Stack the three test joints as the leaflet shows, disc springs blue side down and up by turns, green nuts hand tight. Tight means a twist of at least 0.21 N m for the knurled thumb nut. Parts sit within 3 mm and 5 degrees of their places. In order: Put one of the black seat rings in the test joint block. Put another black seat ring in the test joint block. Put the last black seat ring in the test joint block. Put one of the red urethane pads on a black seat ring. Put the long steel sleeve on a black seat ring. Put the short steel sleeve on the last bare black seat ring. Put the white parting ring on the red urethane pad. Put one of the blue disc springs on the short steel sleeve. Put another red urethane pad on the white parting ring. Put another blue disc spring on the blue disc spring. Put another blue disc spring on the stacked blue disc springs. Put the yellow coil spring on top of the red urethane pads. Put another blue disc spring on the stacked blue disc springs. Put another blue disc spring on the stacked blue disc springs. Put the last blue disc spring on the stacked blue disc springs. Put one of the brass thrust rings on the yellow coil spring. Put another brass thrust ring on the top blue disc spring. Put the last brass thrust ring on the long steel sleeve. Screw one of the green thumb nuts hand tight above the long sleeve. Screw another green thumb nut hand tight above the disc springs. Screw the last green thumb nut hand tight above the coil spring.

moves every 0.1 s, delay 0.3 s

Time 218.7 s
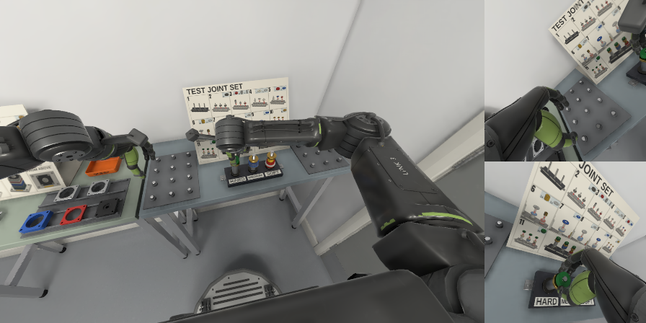C548 R493606345500600500516500599021t512529624i526564625m505567625r490543556l478542551e567559319 L429589324500600501510501400053t515487624i524419626m506419625r490460566l479461559e371540251 E490548

hold
Rt512526490i496485495m500486494
R502499499t504511497i499494498m500494498
R502500499t499499500i501500500m500501500
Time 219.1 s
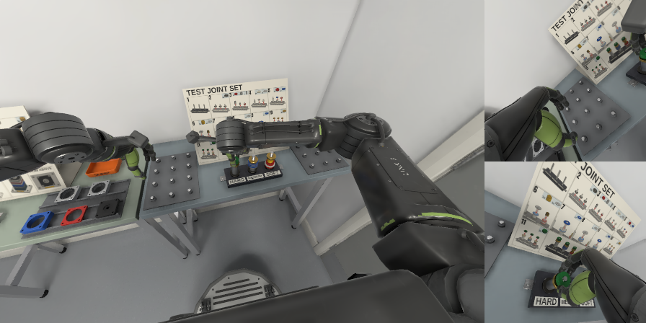C548 R493606345500600501512499599022t514529624i525565625m505567625r490543556l478542551e567559319 L429590324500600501510500400053t515487624i524419626m506419625r490460566l479461559e371541251 E490548

Rt499497500i501503500m500503500
R502498499t500496500i500505500m500504500
R502487500t501490500i500510500m501510500r500499504l501498502
R503474501t501491500i499510500m501507500l500499503
R515474507t501494500i498506500m501503500r500498507l501498506
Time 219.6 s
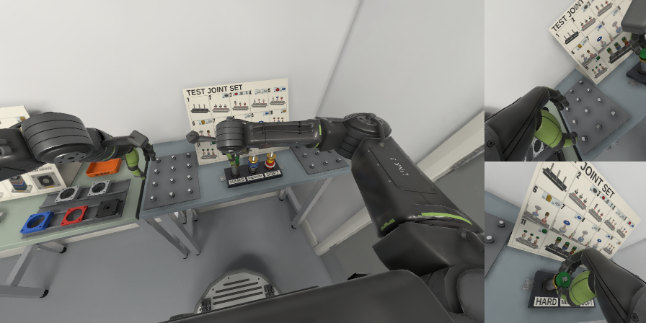C548 R493606345500600501513499599027t513526624i526567625m505569625r490543556l478542551e567559319 L429590324500600501510501400053t515487624i524419626m506419625r490460566l479461559e371541251 E490548

R532481515i498501500l500499504
R544490521r500500503e541495489
R548497524r500500502l500500502e542496486
R549501525r500500502l501499502
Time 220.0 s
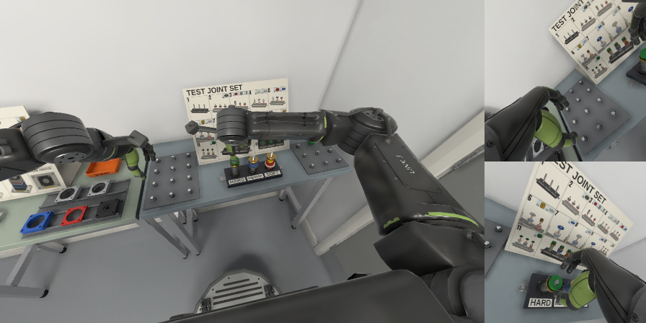C548 R497598348500600501513499599044t514518624i525577625m506576625r490541562l479540556e574555318 L429590324501600501510501400053t515487624i524419626m506419625r490460566l479461559e371541251 E490548

R549502525l500500502
R549502524500499500500
R548502524r500499501l500500501
R548505523e528500481
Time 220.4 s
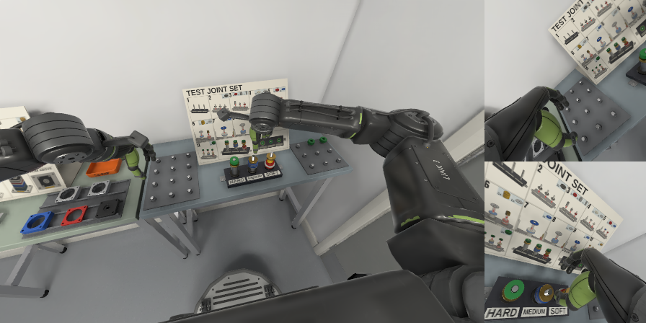C548 R517597358500600500513500599043t514518624i524576625m506575625r490541565l479539558e590554311 L428590324500600501510501400053t515487624i524419626m506419625r490460566l479461559e371541251 E490548

R548509524
R548511524
R547514523500500500500
R546515523500499499500
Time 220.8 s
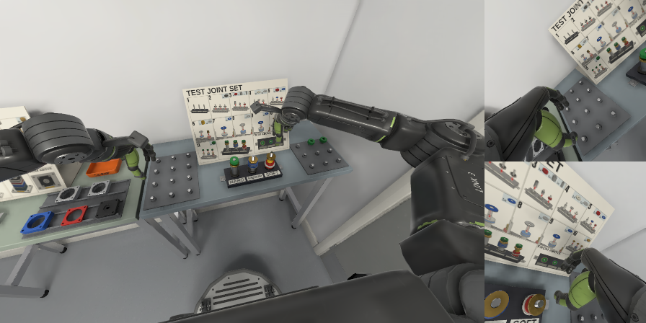C548 R538599369499600500512500599043t514518624i524576625m506575625r490540566l479539560e602555303 L428590324500600501510500400053t515487624i524419626m506419625r490460566l479461559e371541251 E490548

R546514523
R546514523e507502493
R545515522e504503496
R542518520e501505499
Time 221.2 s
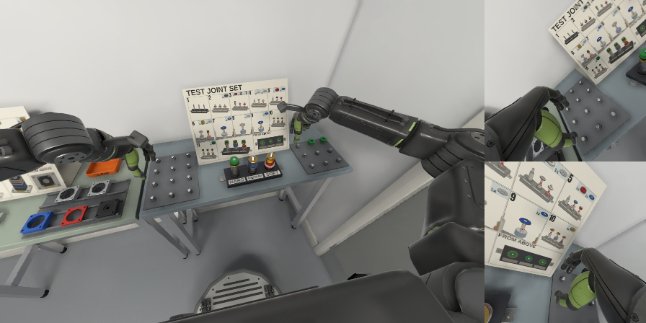C548 R558605379500600500511500599043t514518624i524576625m506575625r490540566l479539560e608558297 L428590324500600501510501400053t515487624i524419626m506419625r490460566l479461559e370541251 E490548

R535522517
R522525510
R509526504
R502519500
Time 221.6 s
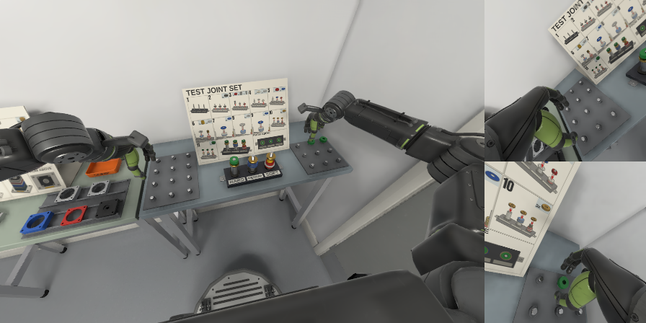C548 R577613389500600500511500599043t514518624i524576625m506575625r490540566l479539560e609559296 L428590324500600501510501400053t515487624i524419626m506419625r490460566l479461559e370541251 E490548

R499510499
R499503499500500500500
hold
hold
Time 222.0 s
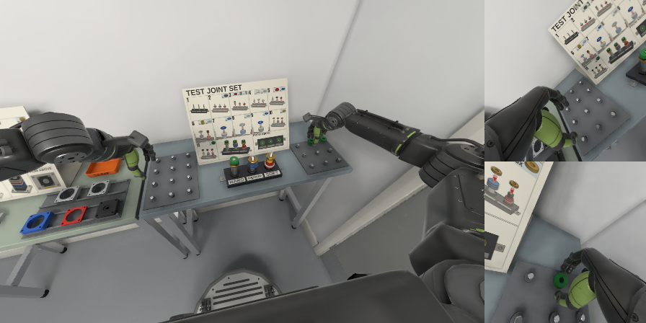C548 R581623391500600500511500599043t514518624i524576625m506575625r490540566l479539560e608563296 L428590324500600501510500400053t515487624i524419626m506419625r490460566l479461559e370541251 E490548

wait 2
R499498499
R498498498
hold
R499498499
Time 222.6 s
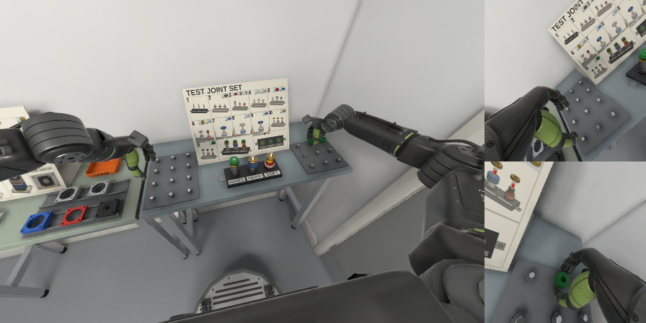C548 R581623391500600500511500599043t514518624i524576625m506575625r490540566l479539560e608563297 L428590324500600501510500400053t515487624i524419626m506419625r490460566l479461559e370541251 E490548

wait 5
Rt501505500i500495500m500495500
hold
Ri500495500m500495500
Rt500503500i500495500m500495500
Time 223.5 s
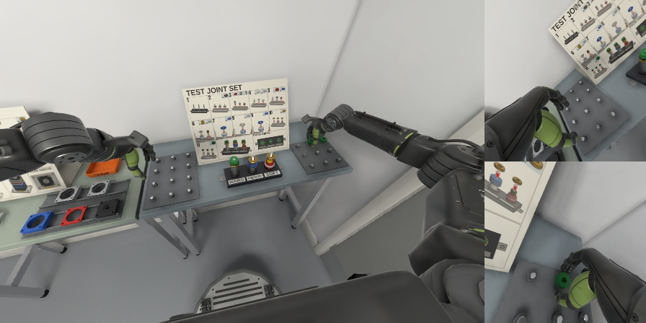C548 R581623391500600500511500599041t514518624i524575625m506574625r490540566l479539560e608563297 L428590324500600501510500400053t515487624i524419626m506419625r490460566l479461559e370541251 E490548

Ri500495500m500495500
Rt500503500i500495500m500495500
Rt500503500i500495500m500495500
Rt500498500i500495500m500501500
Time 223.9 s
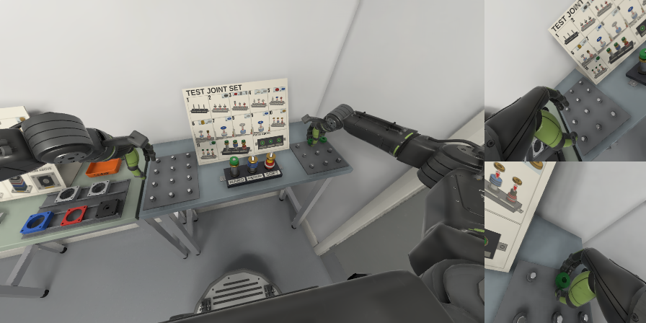C548 R581623391500600500511500599029t515523624i524568625m506567625r490540566l479539560e608563297 L428590324500600501510500400053t515487624i524419626m506419625r490460566l479461559e370541251 E490548

Rt500501500i500499500m500499500
Rt501508499i499498499m500497499r500501498l500500499
Rt501513498i499495498m500494498r500500497l501500497
Rt501510498i499495498m500495498
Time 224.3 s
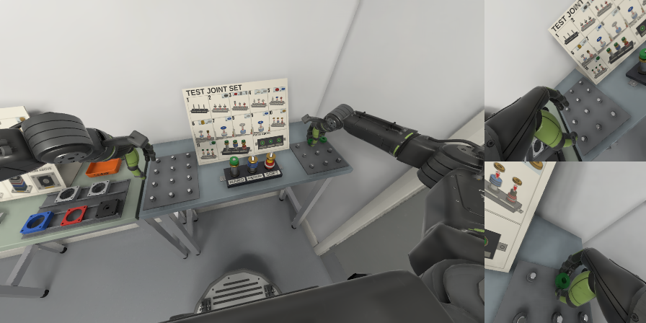C548 R581623391500600500511500599028t515522624i524565626m506566625r490540566l479539560e608563297 L428590324500600501510500400053t515487624i524419626m506419625r490460566l479461559e370541251 E490548

R500493499t500510498i499494498m500494498r500500497l501501497
R500484499t500509498i499494499r500500497l501501497
R499470499t500510498m500494498
R498459498r500500497l500500498
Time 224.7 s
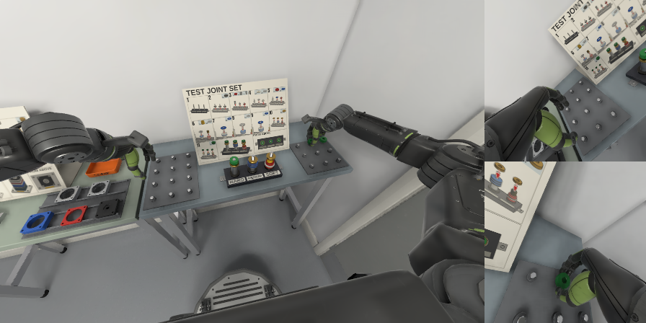C548 R581623391500600500511500599025t515525624i524564625m506565625r490540563l479539557e608563296 L428590324500600501510500400053t515487624i524419626m506419625r490460566l479461559e370541251 E490548

R490457494500499500500
R477463486500496500500t501512497i499494498m500493498r500501497l500500498e504486497
R464474479500493500500t501514497l500501498e503488498
R458485475500490500500i499493498m500492497
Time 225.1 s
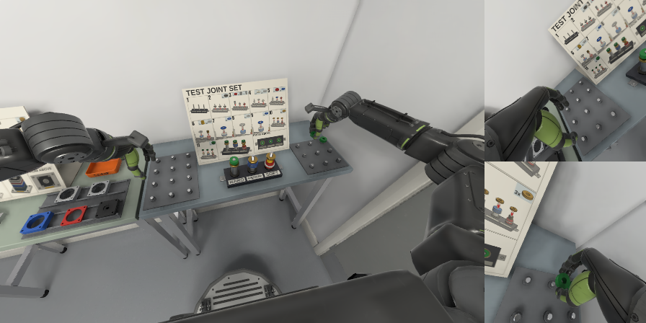C548 R579608390500600500510500599025t515524624i524564626m506565625r490540559l479540554e609558296 L428590324500600501510500400053t515487624i524419626m506419625r490460566l479461559e370541251 E490548

R456491473500488500500r499501499l500501499
R455493473499488500500r499501499l500501499
R455493473499487500500
R454493473500487501500
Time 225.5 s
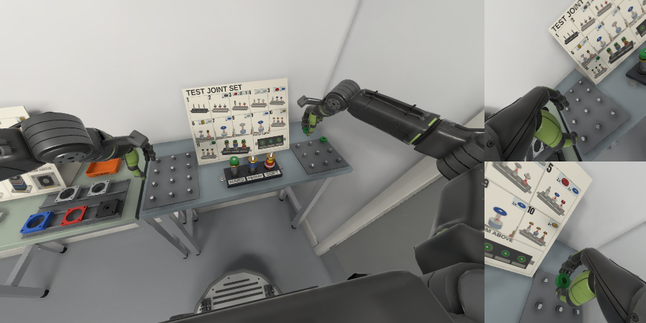C548 R562600380500600501496499600024t515525624i524563625m507564625r490541557l479541552e611555295 L428589324500600500510500400053t515487624i524419626m506419625r490460566l479461559e370541251 E490548

R454493472500488501500i499494498r500501499e492498508
R455493473499488500500e489496511
R455493473500487500500e487497512
R455493473500487500500e486497513
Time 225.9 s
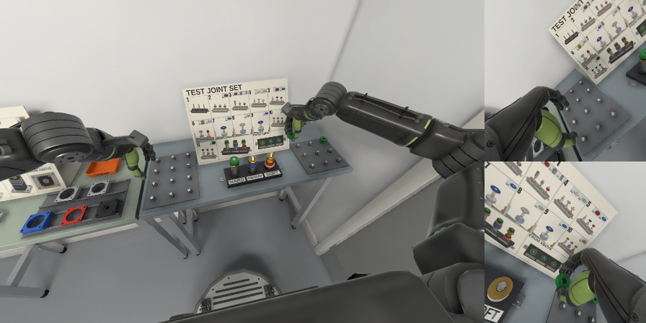C548 R542598369500600500478500598024t514524624i524563625m507564625r490542556l478542551e608555297 L428590324500600501510500400053t515487624i524419626m506419625r490460566l479461559e370541251 E490548

R455493473500489501500
R456494473499492501500
R461499476500495500500t502515496r500501500
R472510482500498500500
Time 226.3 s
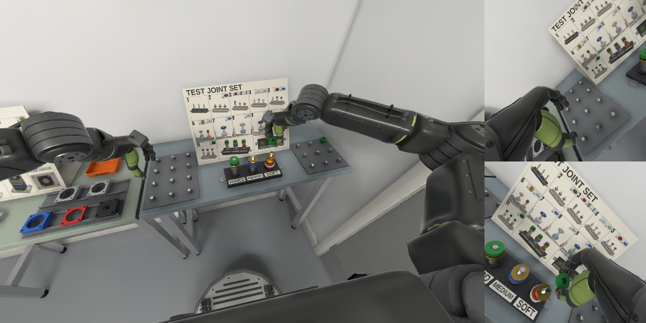C548 R523595358500600500461500592024t514524624i524563625m507564625r490542556l478542551e603553303 L428589324500600500510500400053t515487624i524419626m506419625r490460566l479461559e371541251 E490548

R484514489
R494510495
hold
R501501500
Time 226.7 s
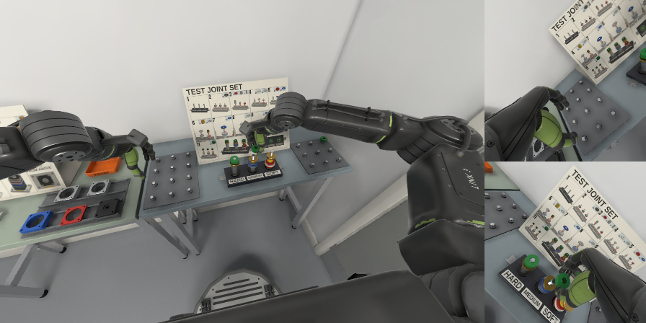C548 R510598350500600500457500590024t515525624i524564625m507564625r490543556l478542551e596555308 L429589324500600501510500400053t515487624i524419626m506419625r490460566l479461559e371541251 E490548

R501499500
hold
hold
hold
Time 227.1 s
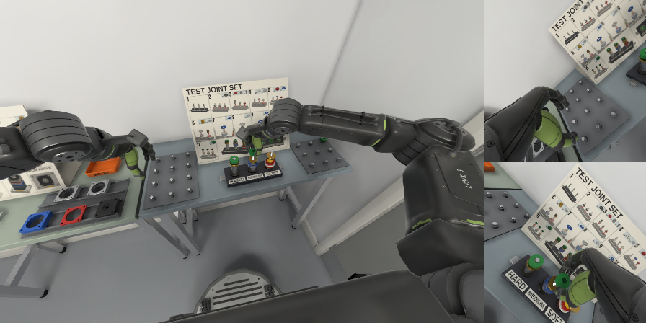C548 R510600350500600500457500590024t515525624i524564625m507564625r490543556l478542551e595555308 L428589324500600501510500400053t515487624i524419626m506419625r490460566l479461559e371541251 E490548

hold
R502499499
hold
hold
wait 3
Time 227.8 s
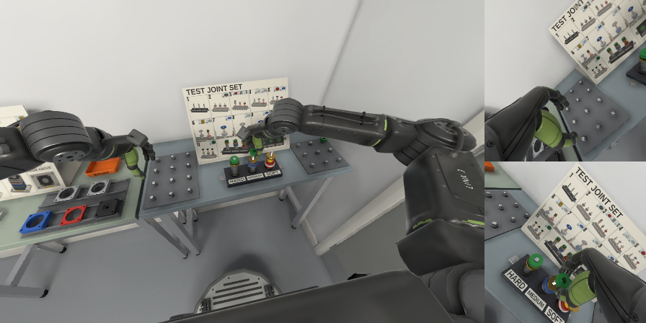C548 R510600350500600500457500590024t515525624i524564625m507564625r490543556l478542551e596555308 L428589324500600501510500400053t515487624i524419626m506419625r490460566l479461559e371541251 E490548

hold
R500499500
hold
R500500500
R500502499
R500503499
R500504499
R501507499
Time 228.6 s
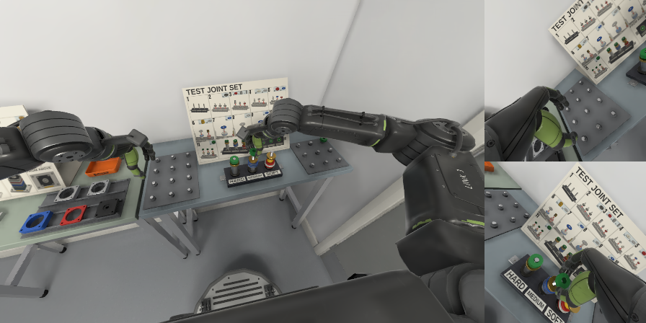C548 R510600350500600500457500590024t515525624i524564625m507564625r490543556l478542551e595556308 L428589324500600501510500400053t515487624i524419626m506419625r490460566l479461559e371541251 E490548

R501509499i500495499m499492497
hold
hold
R501500499
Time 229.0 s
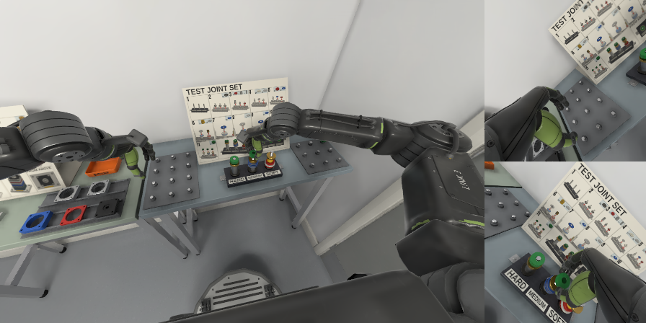C548 R510603350500600500457500590024t515525624i524564625m506564625r490543556l478542551e595557308 L428589324500600501510501400053t515487624i524419626m506419625r490460566l479461559e371541251 E490548

hold
Rt500511498i499496499m500494498
R501501500t500504499i500499499m500498499
Rt500499500i500501500m500501500
R501502499t500497500i500503500m500503500
R500501499t500495500i500505500m500505500
R497499501t500494500i499509500m500509500r500498503l500499501
R493497502t500498500i499507500m500506500r500499503l501498505
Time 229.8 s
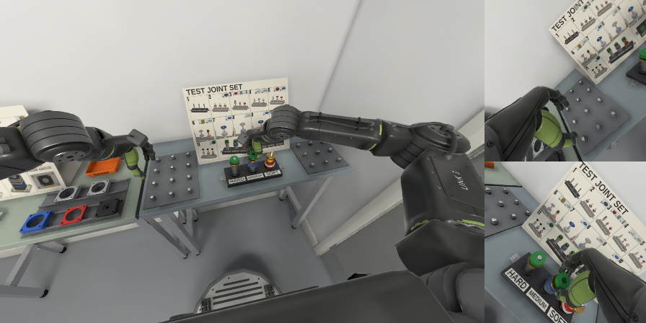C548 R510604350500600500457500590028t515523624i525565625m506566625r490543556l478542551e595558308 L428589324500600501510501400053t515487624i524419626m506419625r490460566l479461559e371541251 E490548

R487498504t500501500i499504500r500498506l500499504
R483499508l500499503
R487499514t500504500l500500502e485498508
R493499518t500508500r500500502e488497506
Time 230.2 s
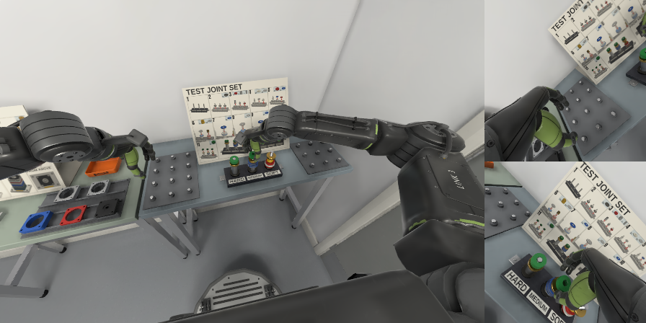C548 R507604351500600500457500590042t515517624i524574625m506573625r490542560l479540555e592558310 L428589324500600501510500400053t515487624i524419626m506419625r490460566l479461559e371541251 E490548

R502499519t498510499r500500502l500500502e496498502
R511499517t495511499r500500502
R519499511t492508499r500500502l500500502
R523500503t491502500r500500502
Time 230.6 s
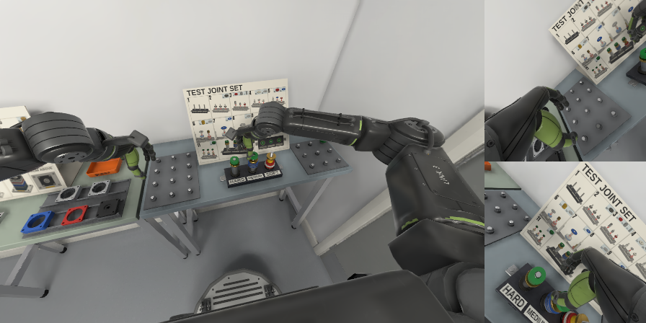C548 R503605358500600499457501590041t521518625i524573625m506573625r490541563l478540557e588558312 L429590325501600501510500400053t515487624i524419626m506419625r490460566l479461559e371541251 E490548

R521500493t492497500l501500501
R514500485500499500500t495493501
R505500482t498493501l501499501
R497500482t500494501
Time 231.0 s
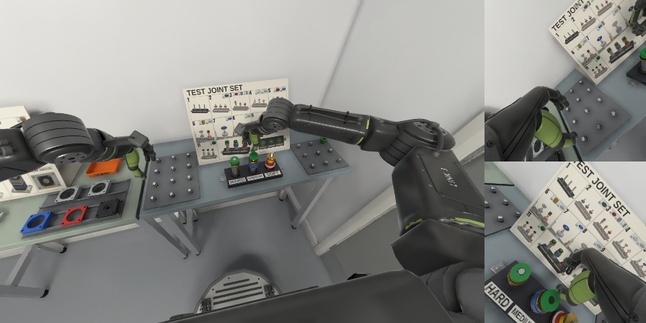C548 R510605359500600500457500590030t512528623i524573625m506573625r490541566l478540559e593558309 L429590324500600501510500400053t515487624i524419626m506419625r490460566l479461559e371541251 E490548

R489499486t503495500
R484499491t505496500
R481499499t508499500
R482499507t509504500
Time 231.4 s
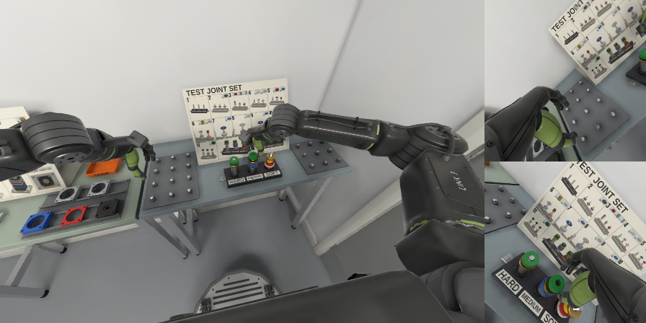C548 R510605353500600500457500590039t507519624i524573625m506573625r490541566l479539560e594559308 L428590324500600501510501400053t515487624i524419626m506419625r490460566l479461559e370541251 E490548

R488498514t509509500e485497508
R496498519t505513500e491495505
R506499519t500515499
R514499514t496512499
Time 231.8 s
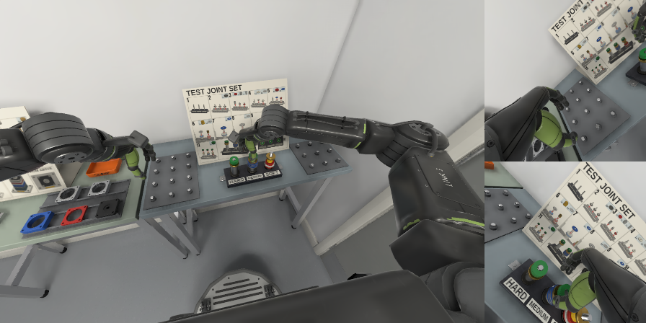C548 R503605355500600499456501590048t518510625i524573625m506573625r490541566l479539560e588559312 L428590325500600501510501400053t515487624i524419626m506419625r490460566l479461559e371541252 E490548

R521499507t493508499
R523500498t491501500
R518500489t491495501
R510500483t493490502
